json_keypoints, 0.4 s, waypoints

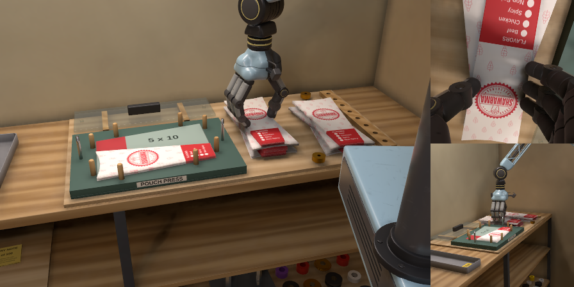R 658 341 66, -1 0 -100, -36 93 1, 60, tips 0 -43 175, 30 40 178, 0 40 178, -30 40 178. Camera -432 396 582, 87 4 -49, 4 -100 -1
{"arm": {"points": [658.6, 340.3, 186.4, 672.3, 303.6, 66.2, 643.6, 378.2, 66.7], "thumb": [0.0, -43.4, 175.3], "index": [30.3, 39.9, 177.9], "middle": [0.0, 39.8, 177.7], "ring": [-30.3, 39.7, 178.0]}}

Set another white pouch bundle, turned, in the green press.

{"arm": {"points": [658.2, 340.6, 188.1, 668.8, 311.3, 67.9, 645.7, 371.3, 68.4], "thumb": [0.0, -37.0, 175.3], "index": [30.3, 38.7, 177.3], "middle": [0.0, 36.8, 177.7], "ring": [-30.3, 38.3, 177.3]}}
